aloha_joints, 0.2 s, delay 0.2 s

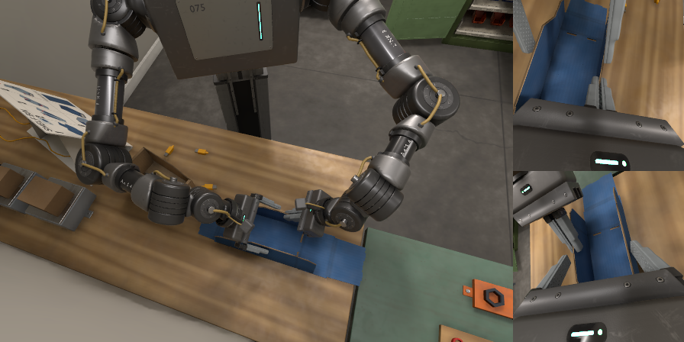R joints 59 18 -62 88 -62 -14 -101, 557 32 98, 14 68 -72, 89 -41 -22, 110. L joints 73 26 -84 75 -68 25 -156, 522 92 76, -29 -60 -74, -91 42 1, 2. Torso joints 809. Base. Camera 789 33 843, -48 -2 -88, 11 99 -8
[1.270, 0.459, -1.467, 1.316, -1.190, 0.429, -2.719, 0.02, 1.028, 0.315, -1.085, 1.537, -1.084, -0.243, -1.757, 1.00, 0.809, 0.000, 0.000, 0.000]

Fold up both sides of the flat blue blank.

[1.265, 0.460, -1.466, 1.314, -1.182, 0.423, -2.719, 0.00, 0.985, 0.314, -1.124, 1.626, -1.030, -0.425, -1.827, 1.00, 0.809, 0.000, 0.000, 0.000]
